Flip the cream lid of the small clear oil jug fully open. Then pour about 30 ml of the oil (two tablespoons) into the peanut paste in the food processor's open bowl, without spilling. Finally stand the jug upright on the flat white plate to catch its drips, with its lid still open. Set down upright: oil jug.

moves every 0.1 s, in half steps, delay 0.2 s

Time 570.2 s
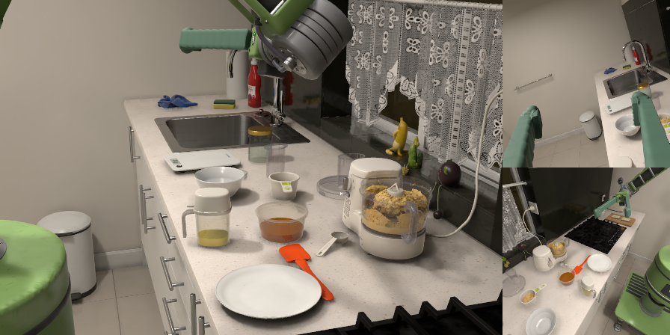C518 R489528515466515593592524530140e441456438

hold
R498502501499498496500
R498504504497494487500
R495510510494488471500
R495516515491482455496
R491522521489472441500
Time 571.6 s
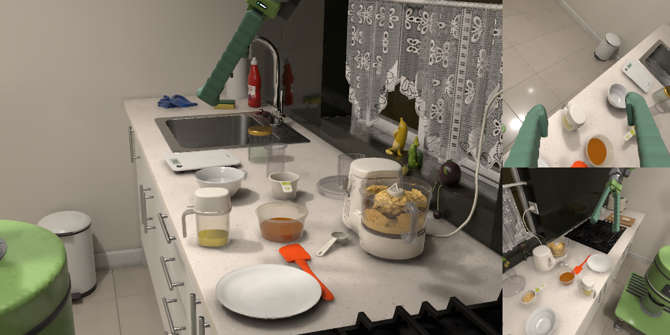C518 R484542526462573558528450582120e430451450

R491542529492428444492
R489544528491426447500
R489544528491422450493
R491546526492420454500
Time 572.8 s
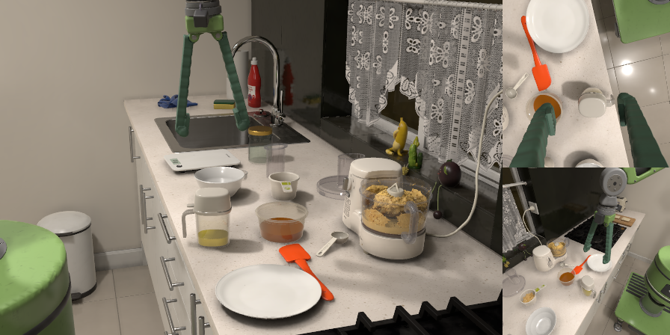C518 R478574545507600504403508475099e417452472

R491564529479412481500
R491562529479414481497
R491560526479418484500
R491552523481430487500
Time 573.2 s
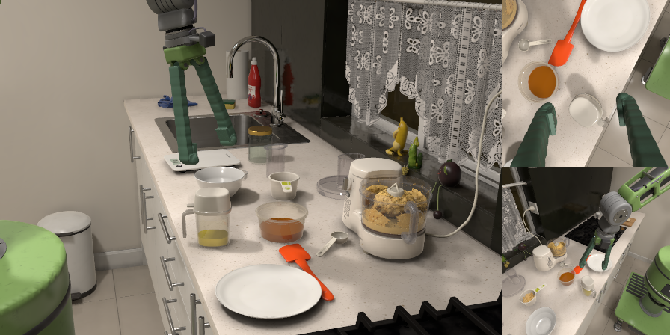C518 R476588551523597498443512419095e416455481

R493542519485442489500
R496530514489458493500
R497518508495474497500
R500510506499486498500
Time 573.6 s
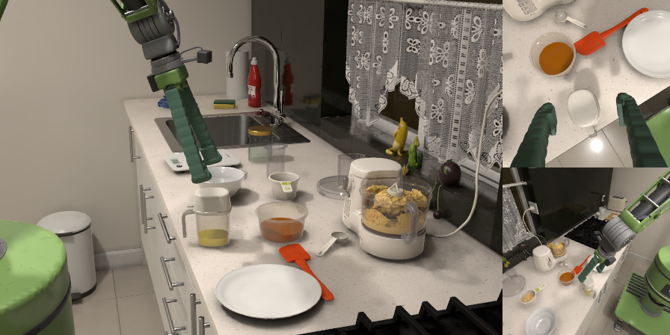C518 R474598556533594499490502400095e414459489

hold
R500500500500500500500
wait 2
R500506500498500504500
R504518502499500511500
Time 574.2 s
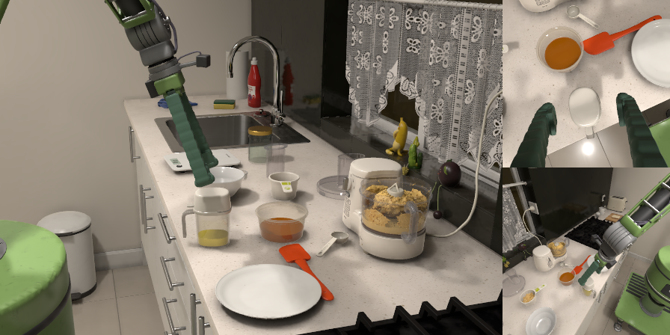C518 R474600557534594500499500400095e414460491

R507532505500498518500
R510544505499496524487
R507548505501496526500
R504550505502498524483
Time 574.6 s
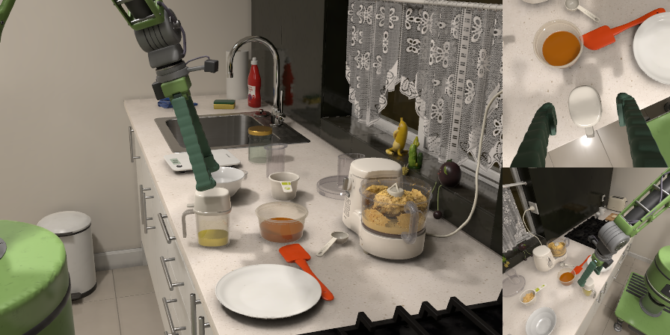C518 R475604558527596499500499400095e418463493

R503540503503498519500
R502526499502498512500
R500514500501498507500
R499506498500500503500
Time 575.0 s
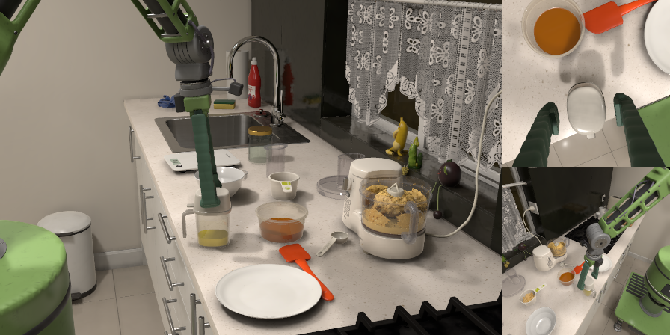C518 R476614559510600500502500400083e428469497

hold
R500498500502500499475
hold
hold
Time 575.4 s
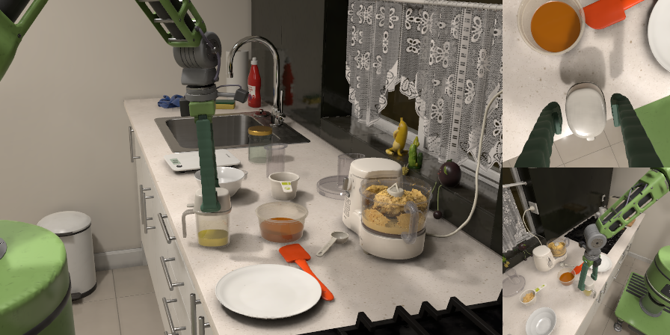C518 R476616558507600500502500400078e429471497

hold
R500500500
hold
hold
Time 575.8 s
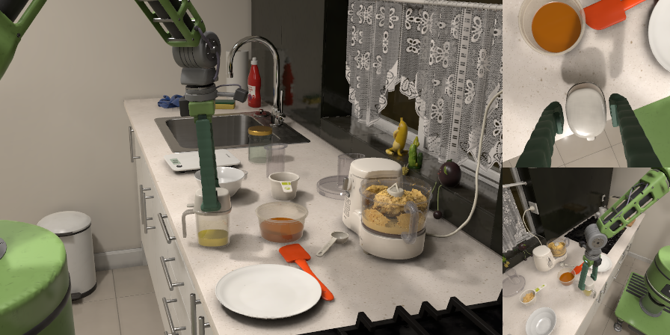C518 R476616559507600501503500400070e429471497

hold
hold
hold
R500498500499500496500
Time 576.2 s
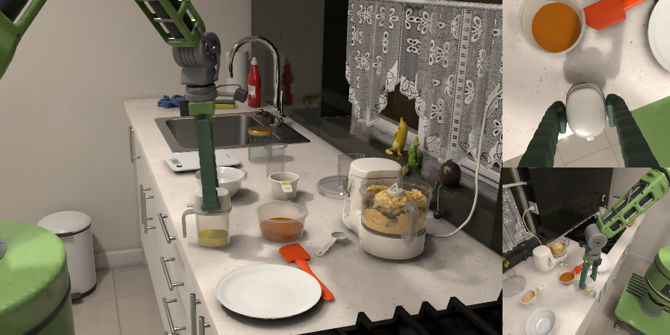C518 R476616559507600501503500400063e429471497

R499496498500500487500
R496492498499500477500
R494488500500500469500
R493486501501500465500
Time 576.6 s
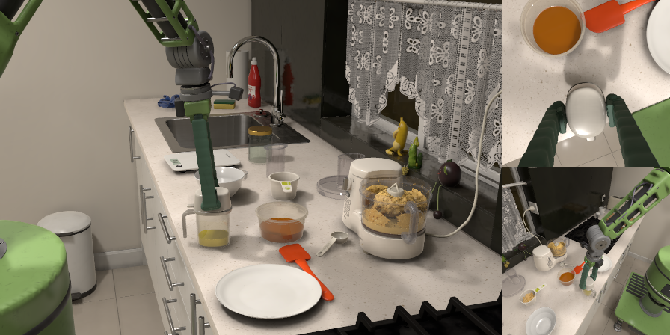C518 R476615558514599501503500400063e427469497

R493488501500500463500
R492488499500500463500
R490488501502500462500
R490488501502500462500
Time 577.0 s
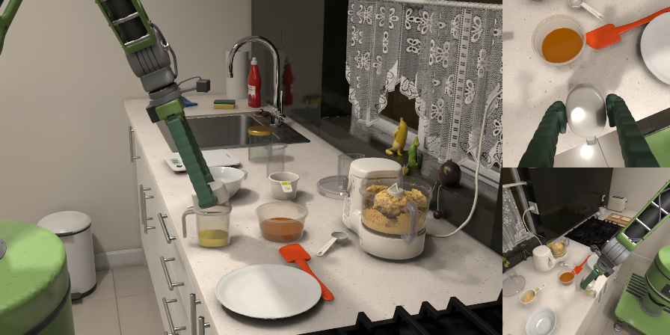C518 R474613558539592501503500400063e417465497

R490488501499502462500
R490492503499502462500
R488492502502500462500
R487492500502500462500
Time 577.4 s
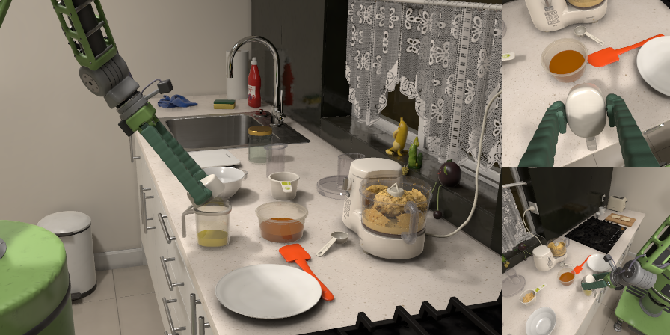C518 R472610558563577501502499400063e407467502

R487494500502500462500
R487496500502500462500
R487496500500500460500
R486498499500500460500
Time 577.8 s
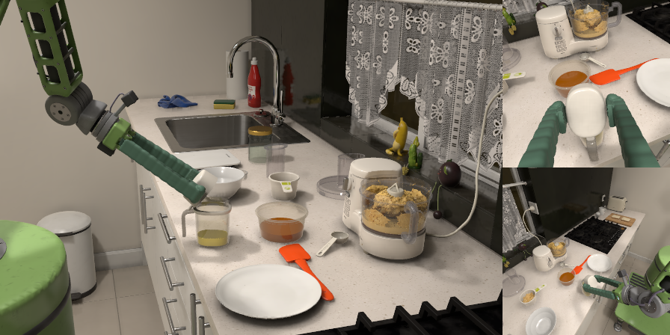C518 R469609558583556502503500400063e398474513

R486500499502500462500
R486500499500500463500
R486502499500502463500
R486504499502502462500
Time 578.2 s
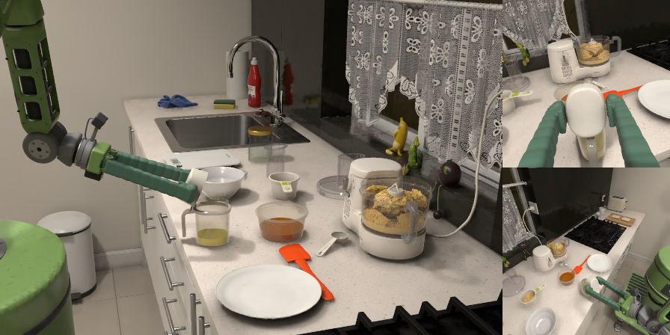C518 R466608558595530503503500400063e389489525

R489504499502500462500
R487506498500498463500
R487506498500500463500
R489508499500500463500
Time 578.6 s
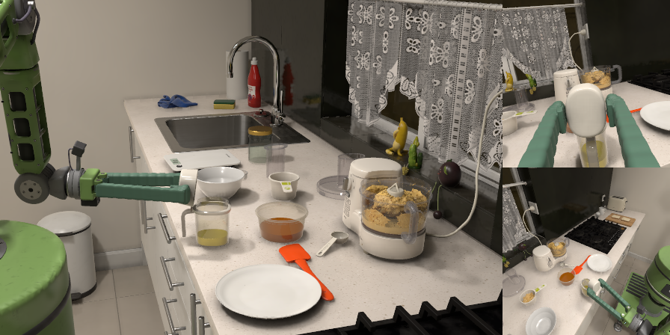C518 R463609558600502502502500400063e382510536

R492508499501500467500
R493506498501498476500
R496506498500498487525
R500504497499500496500
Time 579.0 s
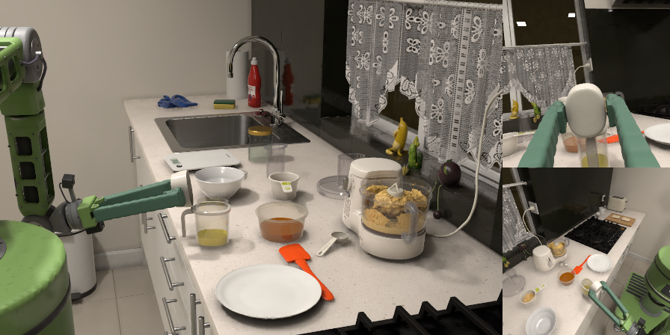C518 R460610558597474502502500400063e381534541

hold
hold
hold
hold
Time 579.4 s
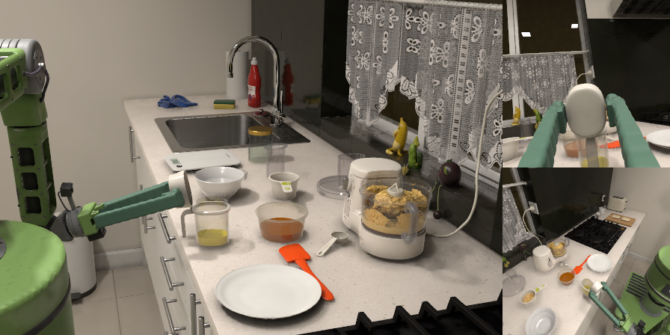C518 R459610558595470503503500400064e381539542

hold
hold
hold
hold
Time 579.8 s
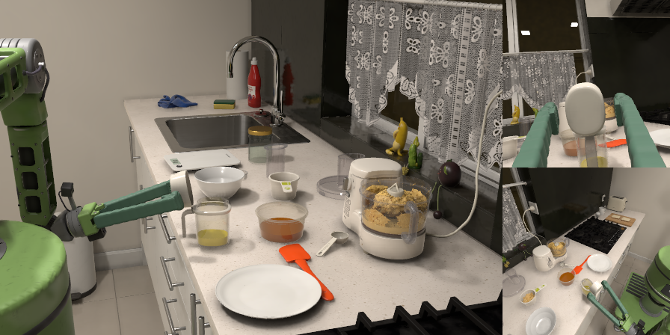C518 R460610558596471503503500400088e382539542

R503512500500500506500
R507526502500500513500
R510542502500500521500
R514556501499500530490
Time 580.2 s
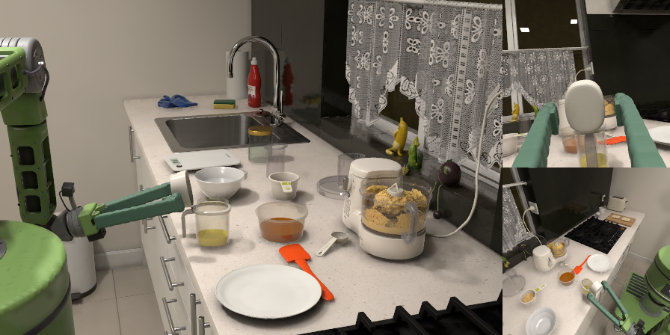C518 R460612558596474503503500400088e382539542

R517562501500500534500
R523560502500500534488
R538548502498500528500
R554534501500500521500
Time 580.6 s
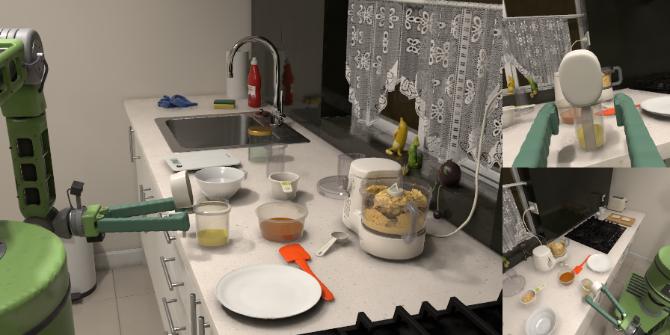C518 R463624558600494503503500400088e382535542

R558522500500500513500
R551512501501500507500
R538506502
R524504501500498503500
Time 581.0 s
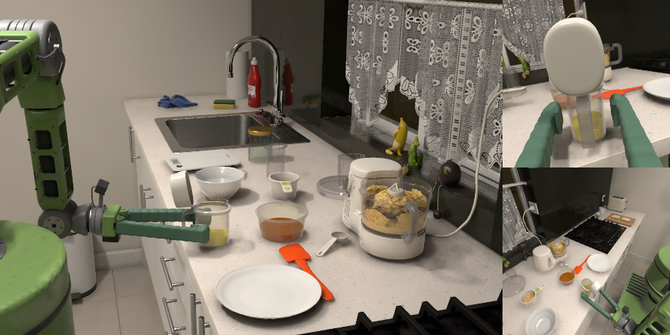C518 R475631558600507502502500400076e391530541

R510504499
hold
hold
R500500500500500500469
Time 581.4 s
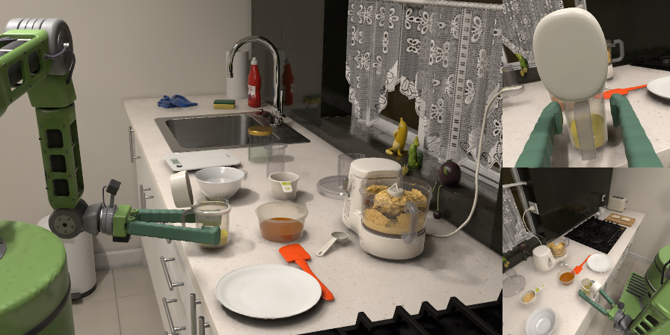C518 R479632559600509503503500400076e396530541

hold
hold
hold
hold
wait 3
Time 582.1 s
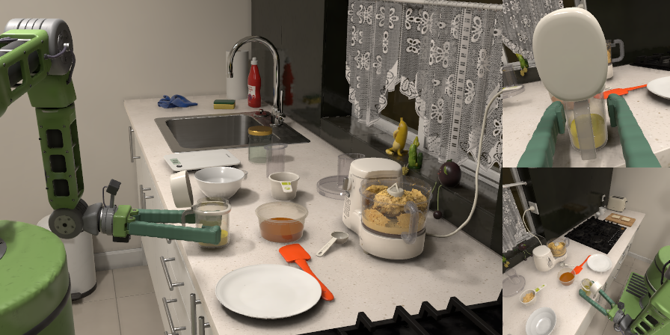C518 R479632559600509503503500400063e396530541

hold
hold
hold
hold
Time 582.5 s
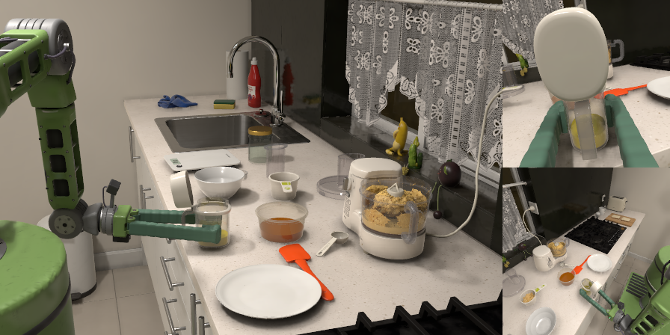C518 R479632559600509503503500400057e396530541

R501488502
R503474500
R504452499
R507432499
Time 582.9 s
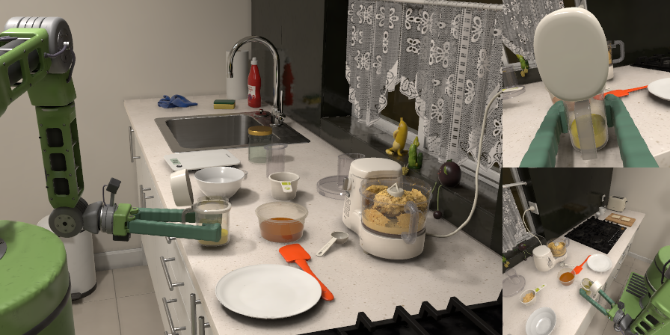C518 R479630559600509503503500400057e396529541

R510414499
R516404500500502500500
R533408498504504505500
R551418496508504509500
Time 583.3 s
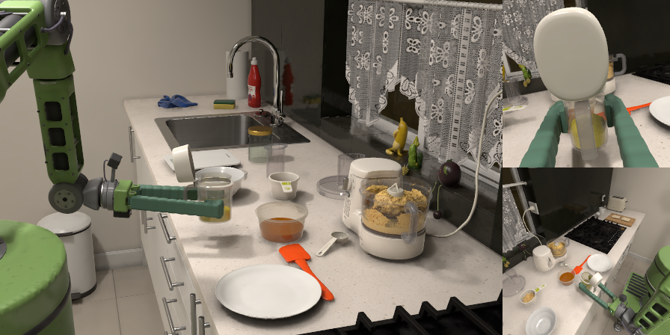C518 R481615559599510504504500400057e397515537

R570434496509502513500
R581448494510504518500
R589460493513504521500
R593468495514502522500
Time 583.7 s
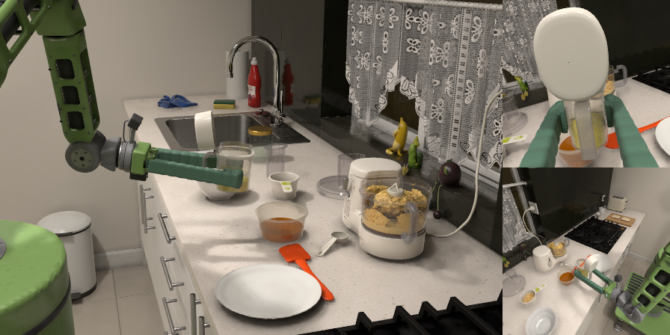C518 R494598558598518502501506400057e405494527

R591474493516502525500
R590478494516502528500
R583482495517502530500
R576488496517502530500
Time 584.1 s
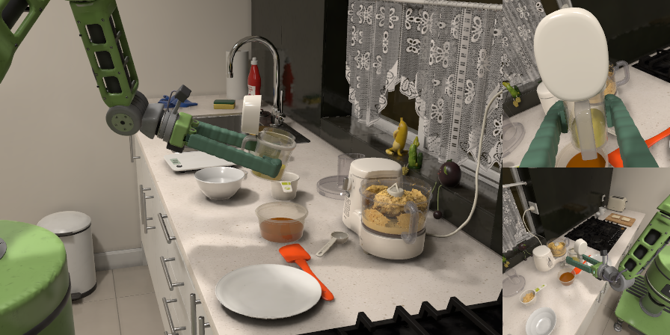C518 R514592556593536502496517401057e418480513

R567492495517500530500
R561494495519500528500
R556498495519500528500
R551502496519502528500
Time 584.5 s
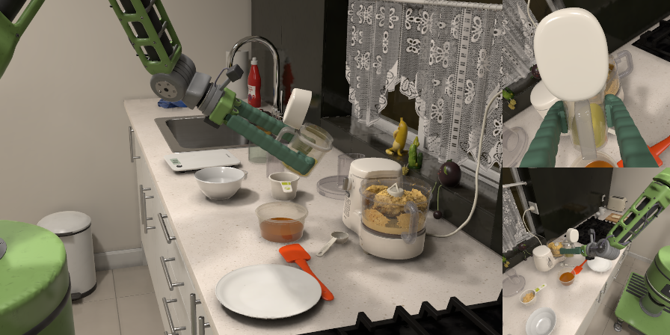C518 R530590555583555506489527404057e427471499

R551502498519502528500
R550500497519500528500
R544498496516500525500
R538498499514500522500
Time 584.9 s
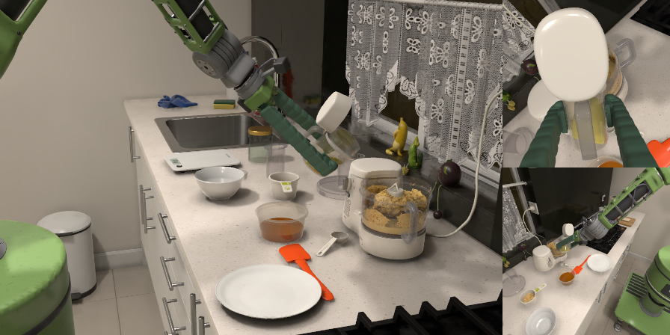C518 R542590555569571514480537409057e435468490

R530500501511500517500
R526500499509500513500
R520500499508500512500
R514500501508500509500
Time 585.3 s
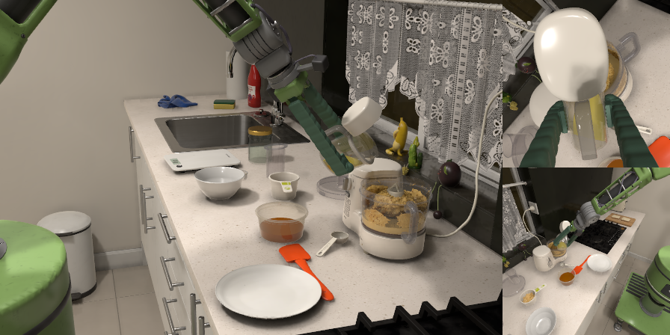C518 R550590554558579522474543414057e442469485

R510500499
R504498499503498503500
hold
hold
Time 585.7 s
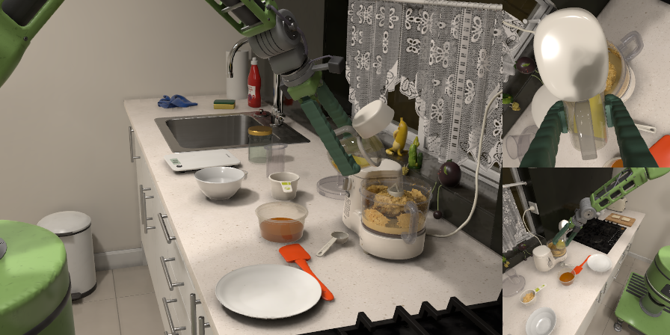C518 R553590554553581525472545415057e445471483

R500500500
hold
hold
hold
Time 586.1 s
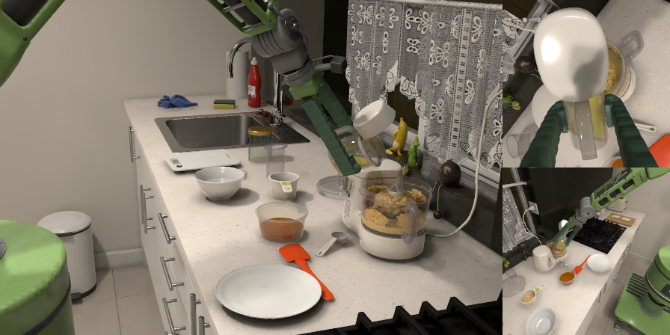C518 R553590554552581526472545415057e446471482

hold
hold
hold
hold
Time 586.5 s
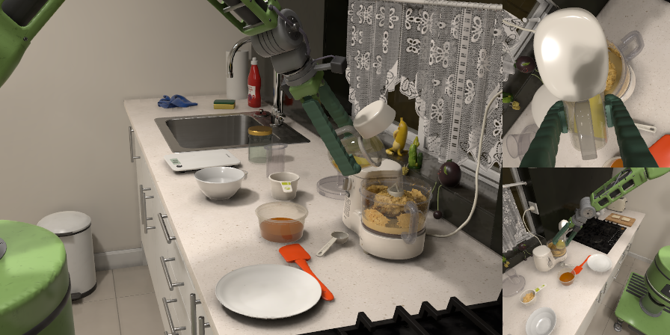C518 R553590554552581526472545415057e446471482

hold
hold
hold
R499502498502502506500
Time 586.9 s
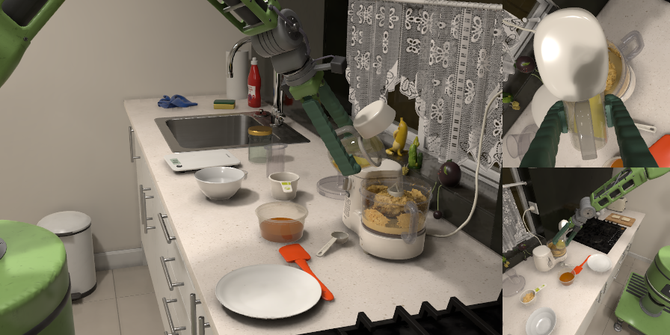C518 R553590554552581526472545415057e446471482

R499504498508502512500
R500504500511500517500
R500504500513498521500
R500504500513498521500
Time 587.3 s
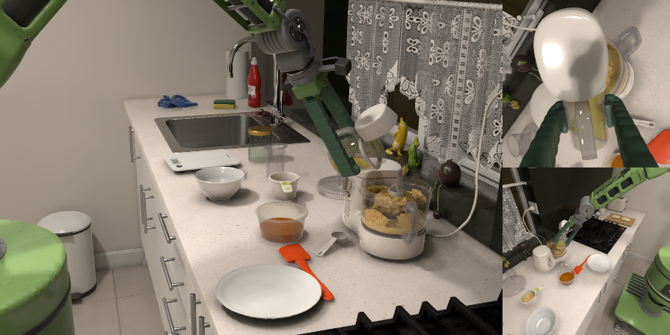C518 R553591554548583528468546417057e447472482

R501502502511500517500
R503500500512500514500
R502502499510500512500
R502502499509500511500
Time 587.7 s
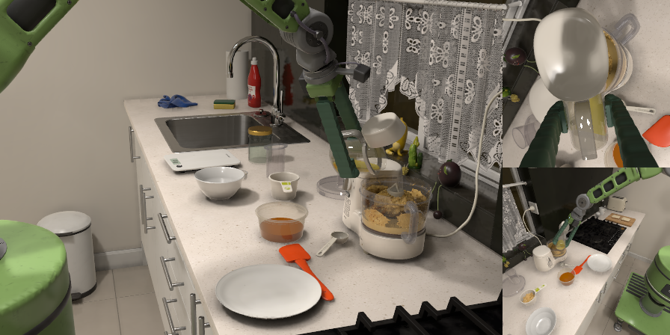C518 R553591554536586536462548421057e452474479

R500502500506500510500
R500500500505500509500
R502500499505500509500
R502500499505500506500
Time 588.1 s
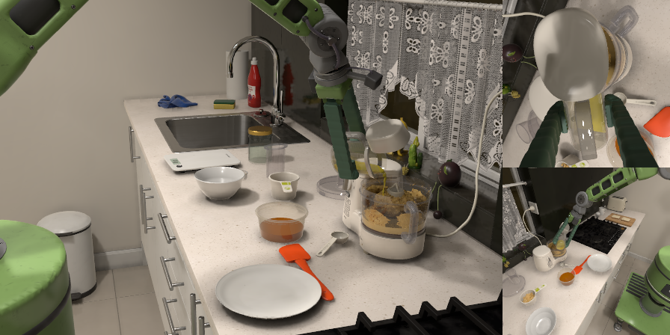C518 R554592554528587541458549424057e456476477

R502498499504500505500
R499498498503500503500
R500496500
hold
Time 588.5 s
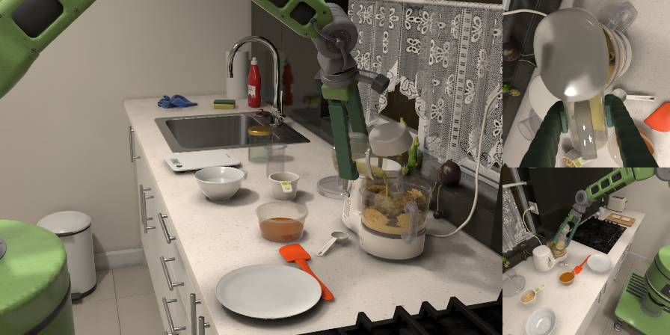C518 R554592554524587544455550426057e458478476

hold
hold
hold
hold
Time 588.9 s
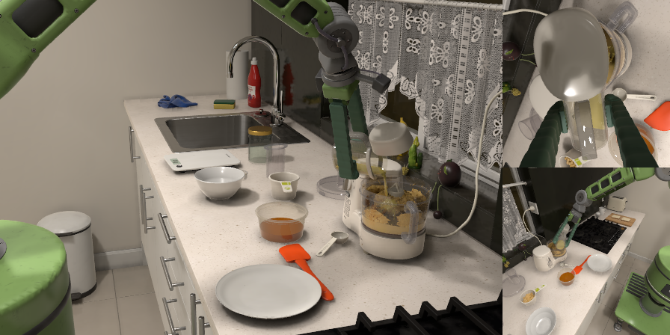C518 R554592554524587544455550426057e458478476

hold
hold
hold
hold
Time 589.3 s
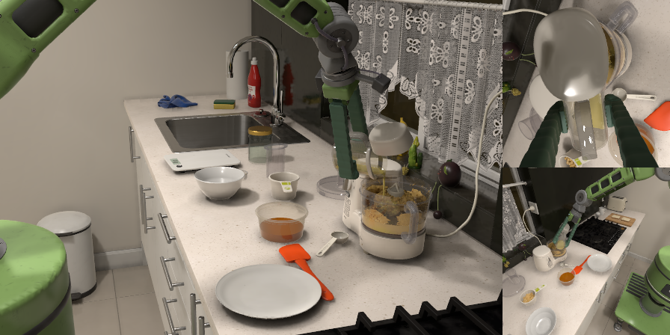C518 R554592554524587544455550426057e458478476

hold
R499502498495500494500
R497502500491500487500
R496498501486500478500
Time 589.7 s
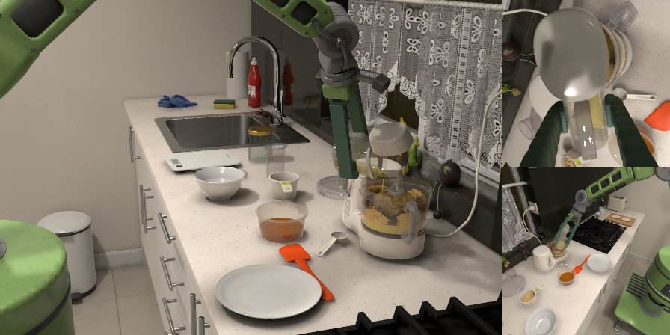C518 R554592554524587544455550426057e458478476

R497494500482500473500
R498492501481502472500
R498492501479502473500
R500492500482500476500
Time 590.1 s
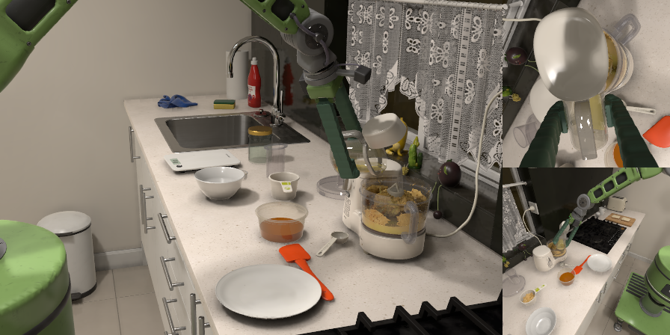C518 R553591554539585535464549420057e452474478

R502492499485500476500
R503494500489500481500
hold
R500498500
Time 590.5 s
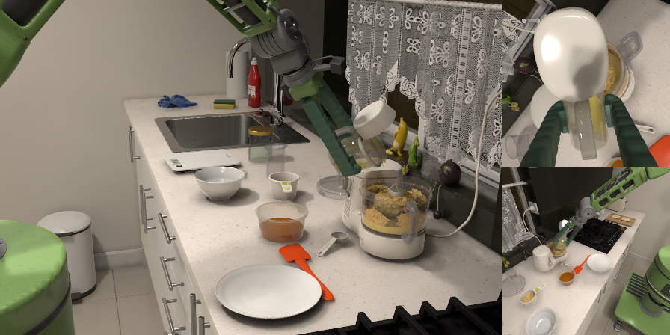C518 R553590554554580525473545415057e446471482

hold
hold
hold
hold
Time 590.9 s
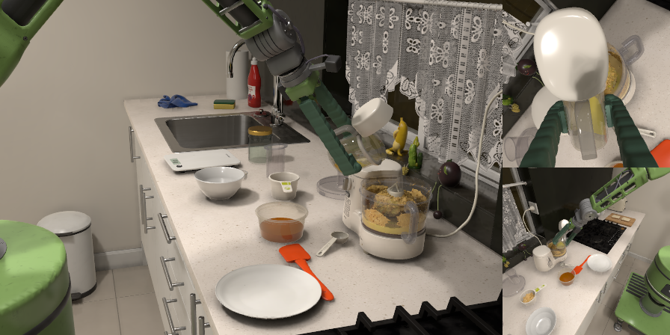C518 R553590554556579523473544414057e445471484

hold
hold
hold
hold
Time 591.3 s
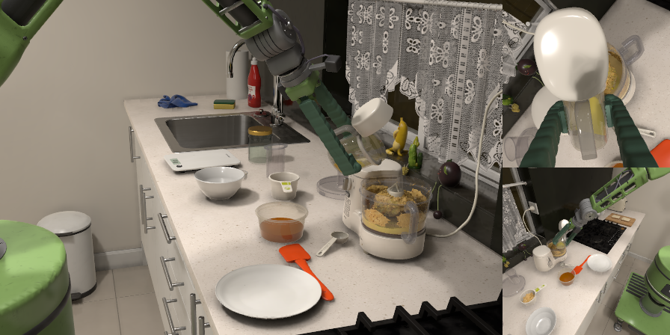C518 R553590554556580523473544414057e445471483

hold
hold
hold
hold
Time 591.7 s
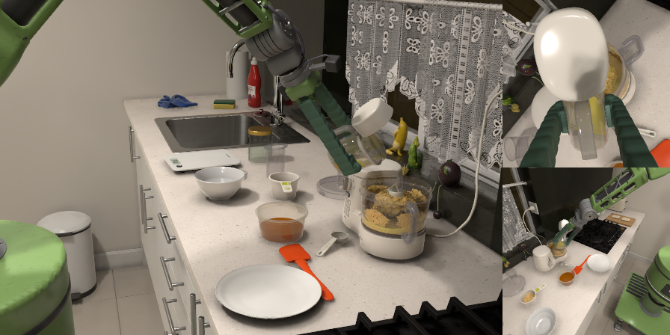C518 R553590554556580523473544414057e445471483

hold
hold
hold
hold
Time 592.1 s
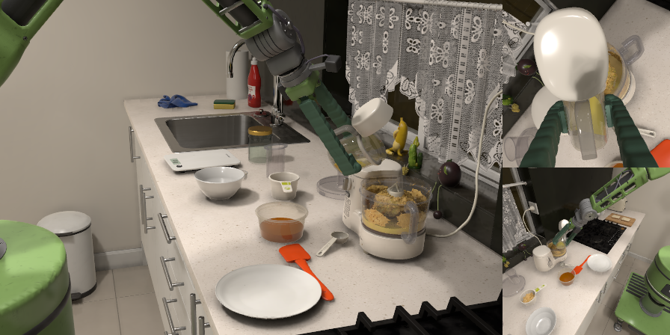C518 R553590554556580523473544414057e445471483

hold
hold
hold
hold
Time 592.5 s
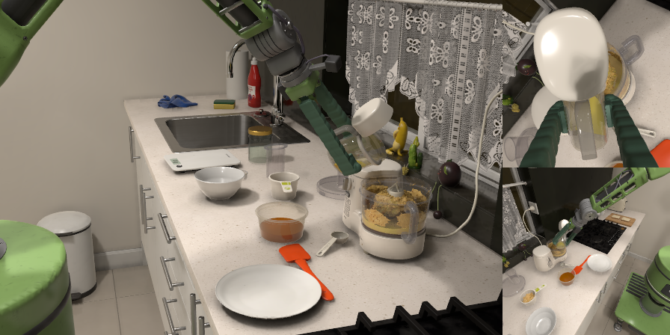C518 R553590554556580523473544414057e445471483

hold
R499498498499500498500
R495498494496500495500
R490500485494500492500
